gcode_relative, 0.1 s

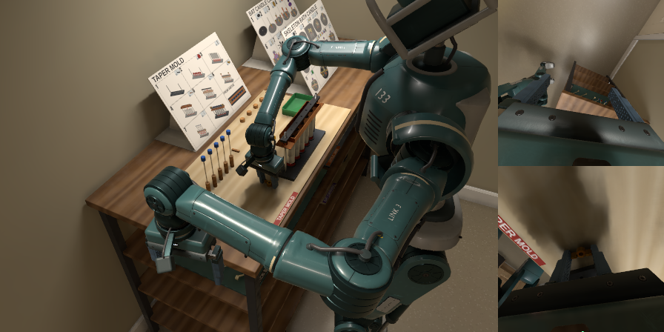R 403 -56 886, -8 -17 -98, 92 -39 0, 37. L 451 449 1108, 0 0 -100, 100 -8 0, 110. Base. Camera 202 853 1742, 21 -73 -65, -97 -23 -5

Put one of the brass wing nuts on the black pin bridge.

T1 G91 G1 X0.0 Y0.0 Z3.0 A0.0 B0.0 C0.0 S25.9
